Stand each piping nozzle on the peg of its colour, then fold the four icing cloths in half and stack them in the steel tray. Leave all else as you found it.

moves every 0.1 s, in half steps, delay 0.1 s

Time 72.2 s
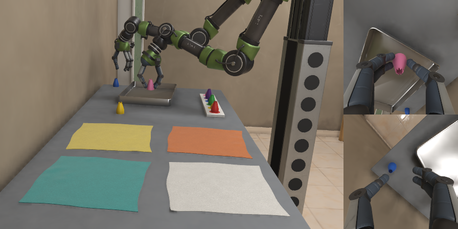C516 R435569711500600499582499443050t500466645i512533646m488533646e535524692 L479574629500600499406500467025t500520646i512480647m488477647e567539592

L581500545502510500500
L581498545500510500500
L581500545500510500500
L579498547500508500500
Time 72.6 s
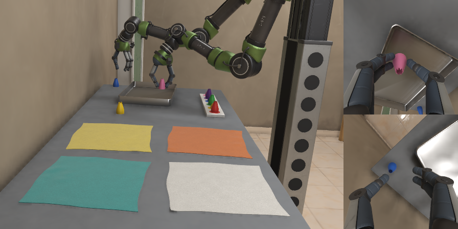C516 R435569711500600499582499443050t500466645i512533646m488533646e535524692 L492574637500600500404500472025t500520646i512480647m488477647e574542591

L581500547500508498500
L581498547500508498500
L581500547500510498500
L579498547500510500500
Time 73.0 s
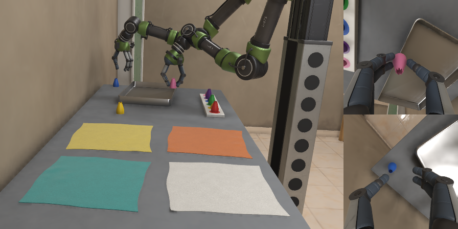C516 R435569711500600499582499443050t500466645i512533646m488533646e535524692 L505574645500600499403500476025t500520646i512479647m488477647e580543591

L579500547502510500500
L581500545502508500500
L581498545502508500500
L579498545500508498500
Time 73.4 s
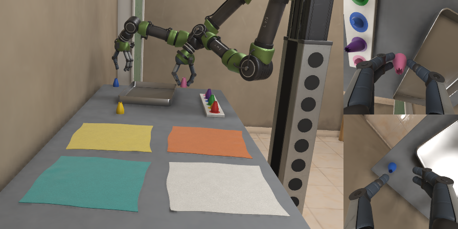C516 R435569711500600499582499443050t500466645i512533646m488533646e535524692 L517574653499600500402499481025t500520646i512480647m488477647e584544590

L579498545500508498500
L577500545500508498500
L575500543500508500500
L571500541500508500500
